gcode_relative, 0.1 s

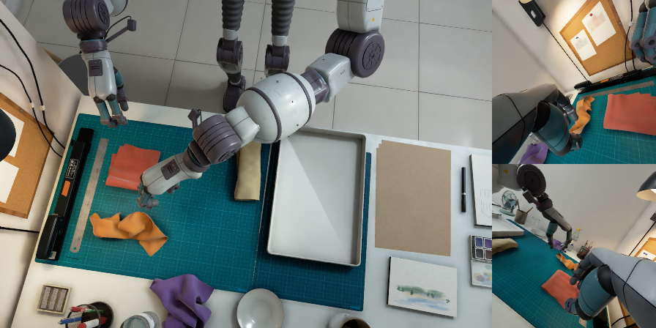R 552 -307 128, 29 15 -95, 94 14 31, 30, tips 22 32 153, 30 83 155, 6 83 155. L 753 -158 118, 21 -18 -96, -58 77 -27, 30, tips 21 -33 153, 30 -83 155, 6 -83 155. Base. Camera 924 78 1038, -29 -3 -96, -14 99 1

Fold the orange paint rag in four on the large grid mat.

T1 G91 G1 X17.4 Y-1.6 Z-1.0 A-0.5 B-0.2 C-1.2 S30.4
T2 G91 G1 X6.4 Y9.8 Z-3.9 A-1.4 B-0.3 C1.3 S29.7
